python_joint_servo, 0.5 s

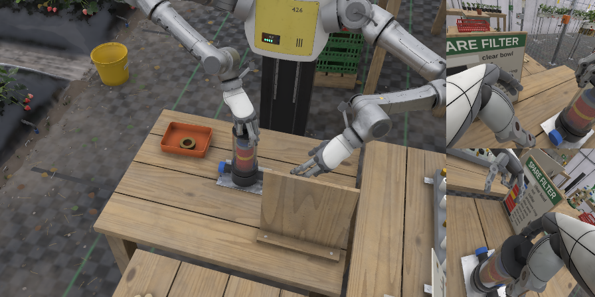R joints 111 53 -106 111 -100 35 -131, 549 -26 225, 0 -1 -100, 74 67 0, 87, tips 10 -1 134, 26 102 135, 7 102 136, -11 43 71. L joints 43 69 -44 122 75 -41 58, 603 170 202, -16 -62 -76, -97 25 0, 85, tips 10 0 134, 25 -101 136, 7 -101 135, -11 -44 71. Torso joints 717. Base. Camera 1483 215 1186, -65 -22 -73, -30 95 -2
right.servo_j([1.932, 0.926, -1.856, 1.941, -1.753, 0.606, -2.292])
right.gripper.move(0.087)
right.move_thumb(0.010, -0.001, 0.134)
right.move_index(0.026, 0.102, 0.135)
right.move_middle(0.007, 0.102, 0.136)
right.move_ring(-0.011, 0.043, 0.071)
left.servo_j([0.744, 1.206, -0.776, 2.138, 1.316, -0.718, 1.014])
left.gripper.move(0.085)
left.move_thumb(0.010, 0.000, 0.134)
left.move_index(0.025, -0.101, 0.136)
left.move_middle(0.007, -0.101, 0.135)
left.move_ring(-0.011, -0.044, 0.071)
torso.move(0.717)
base.move(0.000, 0.000, 0.000)

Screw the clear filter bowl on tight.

right.servo_j([1.914, 0.939, -1.859, 1.921, -1.682, 0.565, -2.414])
right.gripper.move(0.081)
right.move_thumb(0.011, 0.004, 0.134)
right.move_index(0.026, 0.098, 0.135)
right.move_middle(0.007, 0.099, 0.136)
left.move_index(0.025, -0.102, 0.136)
left.move_middle(0.007, -0.102, 0.135)
